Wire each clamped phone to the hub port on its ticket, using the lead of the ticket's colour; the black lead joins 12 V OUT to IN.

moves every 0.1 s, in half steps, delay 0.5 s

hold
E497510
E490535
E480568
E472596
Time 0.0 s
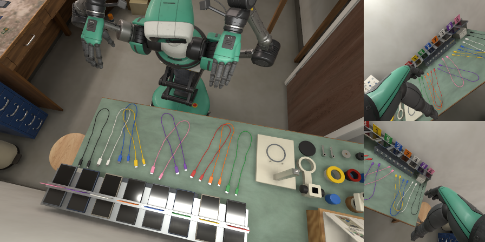C565 R425642390500600501470501405096t515488623i521606624m504606625r487607622l472604602e384648457 L533632362499600500530500596096t515512623i521394624m504394625r487393622l472396602e590650401

E469608
E471599
E479571
hold
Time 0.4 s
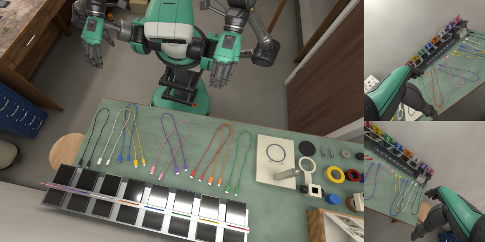C565 R425642390500600501470501405096t515488623i521606624m504606625r487607622l472604602e384648457 L533632362499600500530500595096t515512623i521394624m504394625r487393622l472396602e590650401

hold
hold
hold
hold
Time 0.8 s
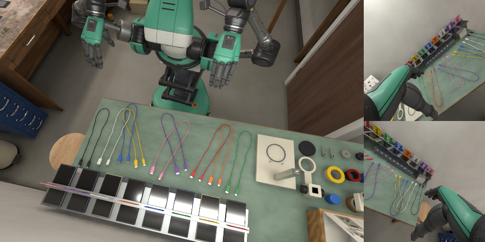C565 R425642390500600501470501405096t515488623i521606624m504606625r487607622l472604602e384648457 L533632362499600500530500595096t515512623i521394624m504394625r487393622l472396602e590650401

hold
hold
R501494502 L501494502
R501484504e499494492 L502484506e501488502
R502472506498500501500e499484490 L503472508498500501500e504474505
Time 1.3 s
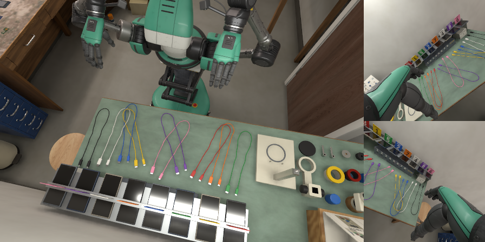C565 R425642390500600501470501405096t515488623i521606624m504606625r487607622l472604602e384648457 L533632362499600500530500595096t515512623i521394624m504394625r487393622l472396602e590650401

R503460508e501470496 L503460508e504462507
R503454508e504462499 L502454506e501458504
R501446504e506456500 L501446504e494452502
R500448500500500500500e509454501 L500448500500500500500e494452502
R500452500e508456504 L500452500e497456503
R500456500e506458504 L500456500e499458504
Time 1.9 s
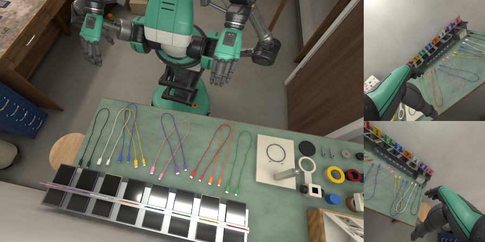C565 R425639390500600501470501405096t515488623i521606624m504606625r487607622l472604602e384646456 L533630362499600500530501595096t515512623i521394624m504394625r487393622l472396602e590647401

R500458500e504458507 L500458500e499460504
R500462500e503458509 L500462500e499462503
R499462498e505460509 L500460500e499462503
R499462498e504460507 L500462500e499464503
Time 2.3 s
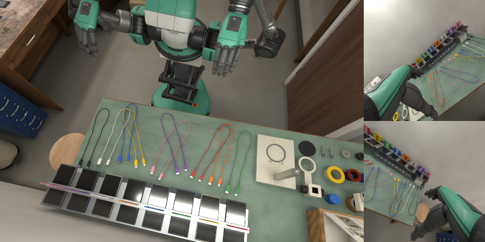C565 R425627392499600500470500405096t515488623i521606624m504606625r487607622l472604602e386637456 L533617364499600499530501595096t515512623i521394624m504394625r487393622l472396602e589637402

R500460500e504460507 L499460498e499462503
R500458500e505458509 L499460498e497460503
R499460498e506458506 L500458500e497462503
R499462498e506462504 L498462501e497464503
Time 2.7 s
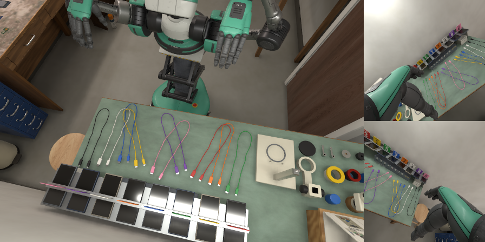C565 R425618392499600500470500405096t515488623i521606624m504606625r487607622l472604602e387627457 L533609364499600499530501595096t515512623i521394624m504394625r487393622l472396602e588628403

R499462498e504462507 L497462499e497464503
R499462498e504460507 L499462498e497464503
R499462498e506460504 L499460498e497462503
R499460498e506460504 L499460498e497460503
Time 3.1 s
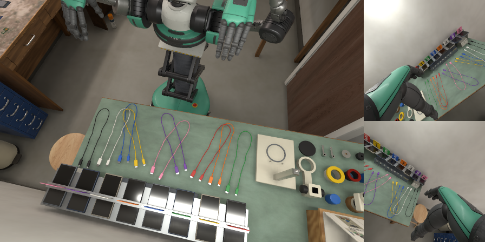C565 R425609392499600500470500405096t515488623i521606624m504606625r487607622l472604602e388618459 L533599363499600499530501595096t515512623i521394624m504394625r487393622l472396602e588619404

R499462498e505462503 L499464496e497462505
R499470498502500499500e503466503 L499470496e499466504
R499480496e501474502 L499480496502500499500e503474503
R499490496 L499490496
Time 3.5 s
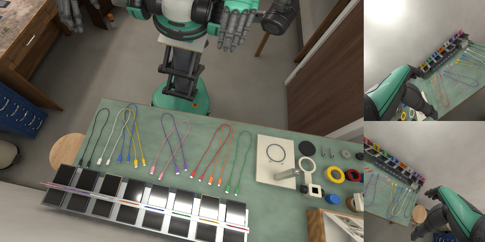C565 R425600391499600500470500405096t515488623i521606624m504606625r487607622l472604602e389609460 L533591363499600499530501596096t515512623i521394624m504394625r487393622l472396602e587611405

R499500498
R499502498
L500496500
hold
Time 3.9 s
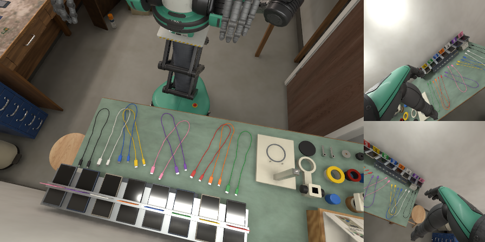C565 R425593391500600501470501405096t515488623i521606624m504606625r487607622l472604602e391601461 L533583362499600499530501596096t515512623i521394624m504394625r487393622l472396602e586603406

hold
B501501500
B505502501
B511504503
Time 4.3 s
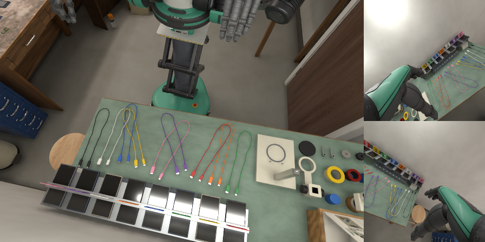C565 R425592390500600501470501405096t515488623i521606624m504606625r487607622l472604602e390600461 L533582362500600500530500596096t515512623i521394624m504394625r487393622l472396602e587601406

B517506504
B522508505
B526510506
B530512507
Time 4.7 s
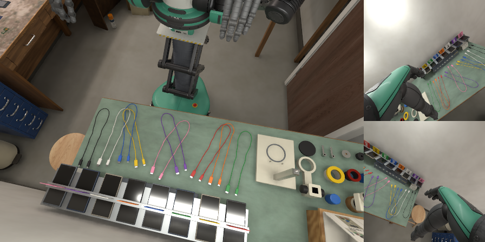C565 R425592390500600501470501405096t515488623i521606624m504606625r487607622l472604602e390600460 L533582362499600500530500596096t515512623i521394624m504394625r487393622l472396602e587601406

B534513508
B536514509
B538514509
B540515509
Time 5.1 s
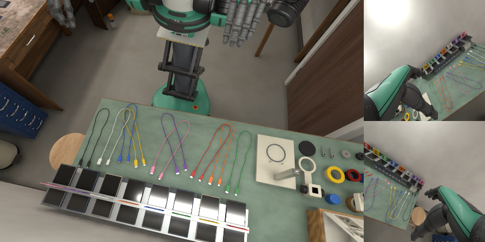C565 R426592383500600501471501404096t515488623i521606624m504606625r487607622l472604602e391600452 L534582355499600500529501596096t515512623i521394624m504394625r487393622l472396602e588601400

B540515509
B539515509
B538515509
B537514509
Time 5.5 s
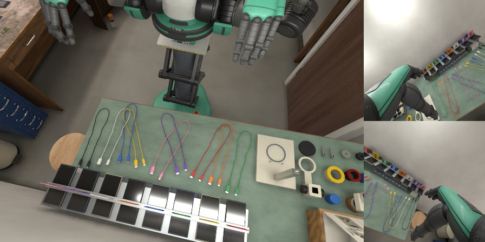C565 R430592365500600501473501404096t515488623i521606624m504606625r487607622l472604602e393600434 L539582341499600500526500596096t515512623i521394624m504394625r487393622l472396602e591601387

B534513508
B531512507
B526510506
B522508505
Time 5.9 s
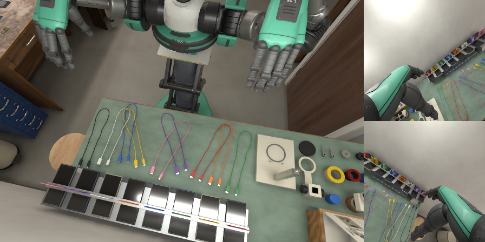C565 R434592347500600501476501403096t515488623i521606624m504606625r487607622l472604602e396600413 L543582325499600500524500597096t515512623i521394624m504394625r487393622l472396602e595601371

B517506504
B512505503
B506502502
hold
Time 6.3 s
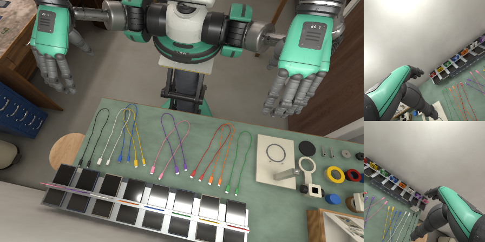C565 R439592327499600501478501402096t515488623i521606624m504606625r487607622l472604602e399600395 L549582308499600500521500598096t515512623i521394624m504394625r487393622l472396602e599601357

hold
hold
hold
hold
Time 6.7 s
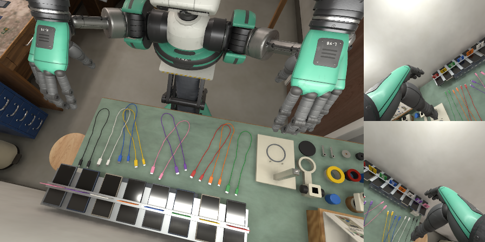C565 R442592318499600501480501402096t515488623i521606624m504606625r487607622l472604602e400600385 L552582300499600500520500598096t515512623i521394624m504394625r487393622l472396602e601601350

hold
hold
hold
hold
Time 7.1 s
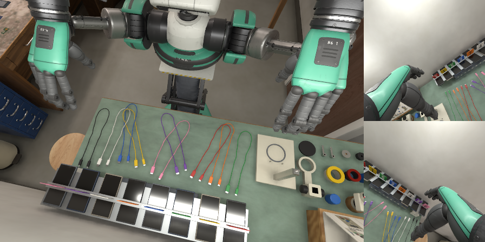C565 R441592318500600501480501402096t515488623i521606624m504606625r487607622l472604602e400600384 L552582301499600500520500598096t515512623i521394624m504394625r487393622l472396602e601601350

Ri499500500m500493500r500499500
Ri497500500m500467494r500480501l501492504
Ri495500500m501444473r501448487l503463506
Ri495500500m502449457r502437457l507439486
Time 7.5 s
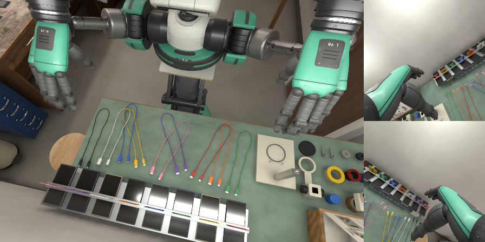C565 R442592317499600501480501402096t515488623i521606624m504606625r487607622l472604602e400600384 L552582300499600500520500598096t515512623i521394624m504394625r487393622l472396602e601601350

Rm501472460r502458447l506446460
Rm501492479r502486460l505473456
Rm501498493r501499487l501496474
Rm500500494r500500498l500500491
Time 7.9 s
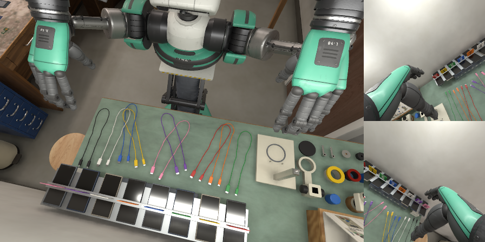C565 R442592318499600501480501402096t515488623i520606624m504595625r487602622l472603603e400600384 L552582300499600500520500598096t515512623i521394624m504394625r487393622l472396602e601601350

Rm500500495r500500498
Rr500500498l500500498
Rr500500498l500500498
Rr500500498
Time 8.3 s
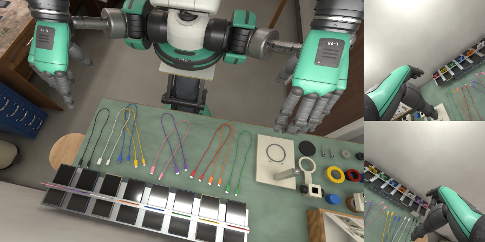C565 R442592318499600501480501402072t515488623i515605624m506544582r489540576l479539579e400600384 L552582300499600500520500598096t515512623i521394624m504394625r487393622l472396602e601601350

R502502500500498498500l500500498
R506504501501496496500
R511506502502494491500
R516510500501490485500e491508506
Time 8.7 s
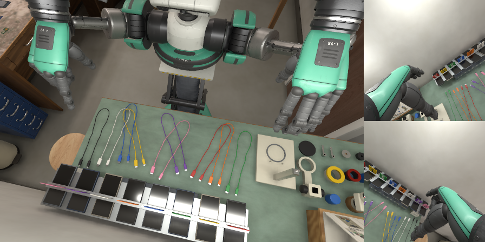C565 R442592318499600501480501402072t515488623i515605624m506544574r490540568l479538562e400600384 L552582300499600500520500598096t515512623i521394624m504394625r487393622l472396602e601601350

R523512503502488481500e488510509
R528512506503486477500e488510509
R533512509504482472500e486514509
R538512512505480468500e484520510
R542506515504480462500e480524513
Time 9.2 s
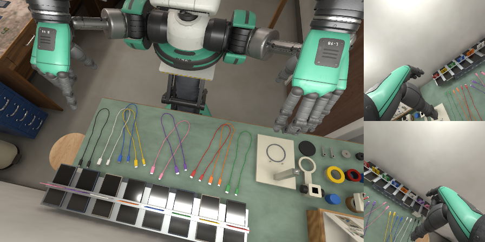C565 R443593318503600502482502402072t515488623i515605624m506544574r490540566l478538560e400601384 L552582300499600500520500598096t515512623i521394624m504394625r487393622l472396602e601601350

R546502521507480456500e480524513
R547494526510480451500e479524517
R546484533511482446500e478524521
R545474537511484440500e477528524
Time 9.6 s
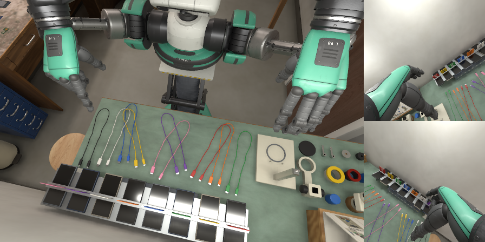C565 R449595319516599504492506400072t515488623i515605624m506544574r490540566l478538560e397603386 L552582300499600500520500598096t515512623i521394624m504394625r487393622l472396602e601601350

R539462538514484435500e477534524
R531450540517486431500e479532523
R519436539520488426500e478530529
R504424536526492423500e479528533
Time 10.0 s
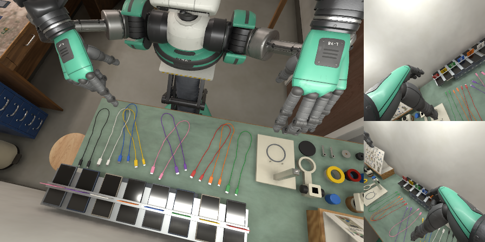C565 R461596324547587515512511401072t515488623i515605624m506544574r490540566l478538560e393608389 L552582300499600500520500598096t515512623i521394624m504394625r487393622l472396602e601601350

R488416529529494420500e480528537
R469412519535498418500e482528537
R450412507539502418500e482530541
R429416493543504415500e483530543
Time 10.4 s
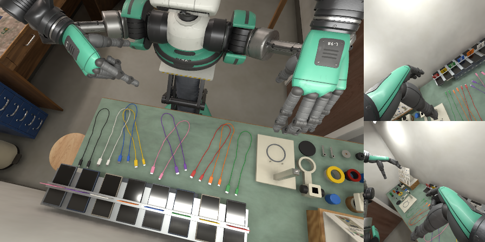C565 R471587333578555530528512405072t515488623i515605624m506544574r490540566l478538560e388614394 L552582300499600500520500598096t515512623i521394624m504394625r487393622l472396602e601601350

R411426479549506415500e486526546
R397442468553506416500e488522548
R389460461556508418500e490520547
R385480454560508421500e492516549
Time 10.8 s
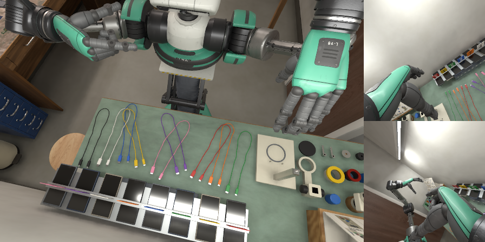C565 R469567339592496539539513409072t515488623i515605624m506544574r490540566l478538560e384620401 L552582301499600500520500598096t515512623i521394624m504394625r487393622l472396602e601601350

R387502451563506423500e494512548
R393526454564504426500e497508550
R404550456566504430500
R418570461567502434500
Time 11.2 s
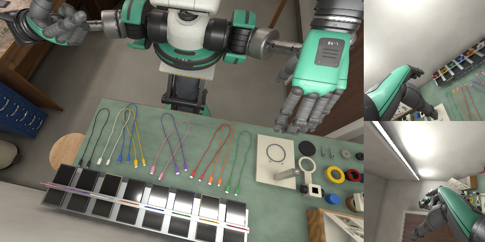C565 R454550335576440525544519412072t515488623i515605624m506544574r490540566l478538560e381626411 L552582300499600500520500598096t515512623i521394624m504394625r487393622l472396602e601601350

R431592466570500437500
R447606475571500439500
R466620485573496443500
R484642493577494440500
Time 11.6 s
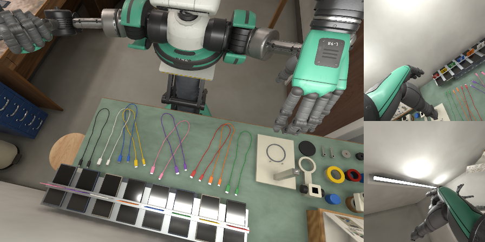C565 R425548322523405479555531422072t515488623i515605624m506544574r490540566l478538560e379628422 L552582300499600500520500598096t515512623i521394624m504394625r487393622l472396602e601601350

R501674496587494431500
R513692495591496422500
R520680496584504426500
R518656496572510437500
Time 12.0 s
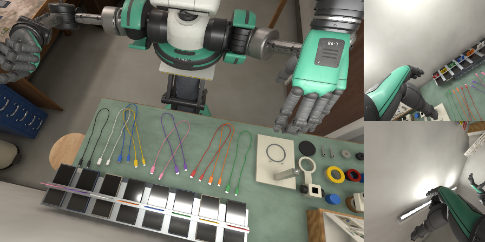C565 R408568313482428433571538440072t515488623i515605624m506544574r490540566l478538560e379629432 L552582300499600500520500598096t515512623i521394624m504394625r487393622l472396602e601601350

R516634500562514447500
R517618504555518453500
R517604511551520460500
R518592515546520465500
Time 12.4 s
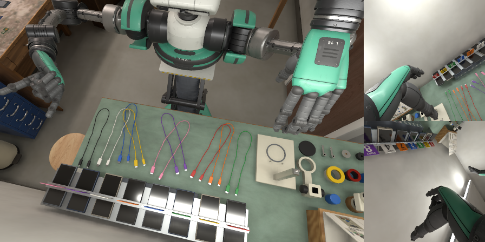C565 R406607311465495406590527465072t515488623i515605624m506544574r490540566l478538560e380629438 L552582301499600500520500598096t515512623i521394624m504394625r487393622l472396602e601601350

R516580515541520471500
R514570515536520476500
R514560517533518480500
R512550518527516484500
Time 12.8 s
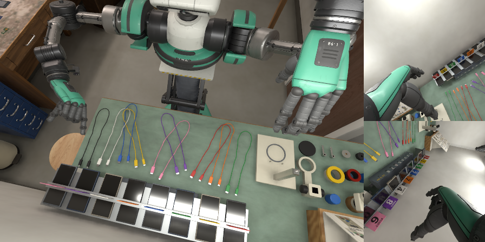C565 R410639311467553422593505464072t515488623i515605624m506544574r490540566l478538560e380630433 L552582300499600500520500598096t515512623i521394624m504394625r487393622l472396602e601601350

R509540514522514487500
R507532511518510490500
R506522509513508493500
R503512505507504494500
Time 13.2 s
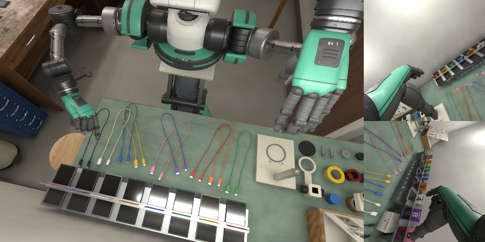C565 R414659316472581448587498451072t515488623i515605624m506544574r490540566l478538560e379632429 L552582300499600500520500598096t515512623i521394624m504394625r487393622l472396602e601601350

R503506503503502497500
hold
hold
hold
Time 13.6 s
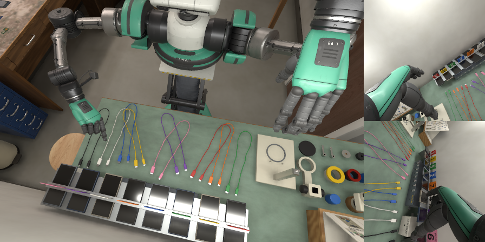C565 R416669320476591466581500442072t515488623i515605624m506544574r490540566l478538560e379634426 L552582301499600500520500598096t515512623i521394624m504394625r487393622l472396602e601601350

hold
hold
Lm500501500
Li498500500m500515500r500508501l500501501
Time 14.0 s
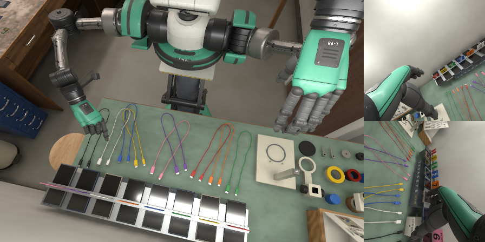C565 R417671321478593470580500440072t515488623i515605624m506544574r490540566l478538560e379634426 L552582300499600500520500598096t515512623i521394624m504394625r487393622l472396602e601601350

Li496500500m500547485r500538496l502520507
Li495500500m501555465r502563471l505552498
Lm502542453r502554450l507562471
Li498500500m502518464r502527451l505542452
Lr501505473l502514464
Ll500500482
Lr500499497
Lr500500498l500499497
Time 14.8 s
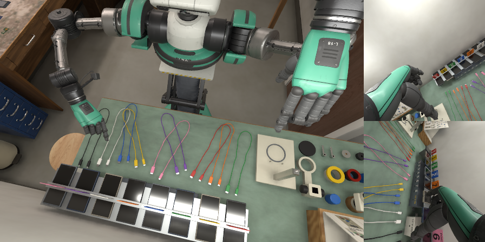C565 R417671321478593470580500440072t515488623i515605624m506544574r490540566l478538560e379634426 L552582300499600500520500598081t515512623i517394624m504439611r487433616l474420609e601601350

Lr500500499l501500498
Ll501500499
hold
hold
